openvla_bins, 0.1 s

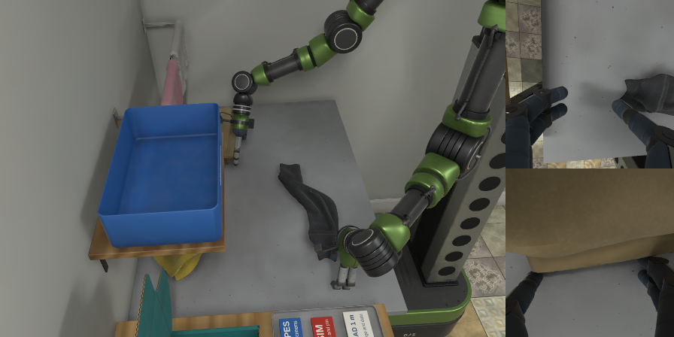R -49 -71 1511, -7 71 70, 11 -69 71, 117, tips 0 -68 146, 12 66 147, -12 68 147. L 208 250 1063, -12 63 77, -4 -78 63, 54, tips 0 36 146, 12 -35 147, -12 -35 146. Base. Camera 1001, -3 -73 -68

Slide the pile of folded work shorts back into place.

128 128 128 126 126 126 241 128 128 128 128 128 128 128 128 128 128 128 128 128 128 128 111 128 128 128 128 128 128 128 128 128 128 128 128
